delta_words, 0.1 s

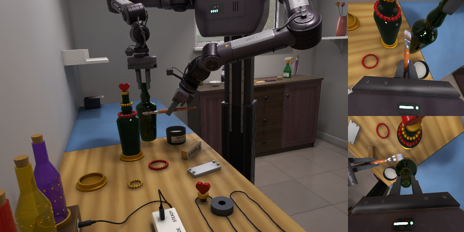R -134 162 1060, 0 100 1, -95 0 31, 26. L -32 256 986, -56 78 27, 19 -20 96, 10. Base. Camera 429, -2 27 96, 100 6 0

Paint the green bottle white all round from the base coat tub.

R up 1 near 1 tipnear 1 close 26 L up 17 near 2 cw 1 close 10 B500500500
